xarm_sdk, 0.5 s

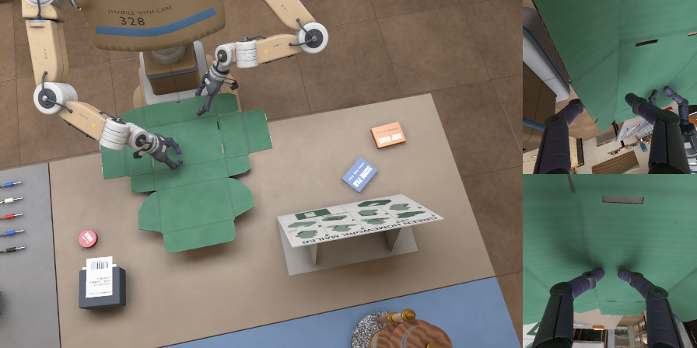R 410 -22 18, 0 43 -90, -100 0 -1, 19, tips 0 -16 145, 0 19 145. L 248 74 46, 24 -54 -81, 96 1 28, 46, tips 0 31 146, 0 -31 147. Base. Camera 1040 119 1545, -32 7 -94, 20 98 1
right.set_servo_cartesian([409.7, -21.9, 18.0, -179.6, 25.5, -89.6])
right.set_gripper_position(127)
right.move_thumb(0.0, -16.3, 144.8)
right.move_index(0.0, 19.2, 145.3)
left.set_servo_cartesian([247.9, 73.8, 45.8, 161.2, 31.2, 80.8])
left.set_gripper_position(311)
left.move_thumb(0.0, 31.3, 146.3)
left.move_index(0.0, -31.4, 146.8)
base.move(0.0, 0.0, 0.0)

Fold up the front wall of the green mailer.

right.set_servo_cartesian([406.3, -20.1, 4.6, -180.0, 25.2, -89.5])
right.set_gripper_position(153)
right.move_thumb(0.0, -21.5, 148.4)
right.move_index(0.0, 18.2, 148.3)
left.set_servo_cartesian([278.1, 65.1, 74.2, 161.7, 25.4, 87.8])
left.set_gripper_position(244)
left.move_index(0.0, -29.3, 146.1)
base.move(0.0, 0.1, 0.0)
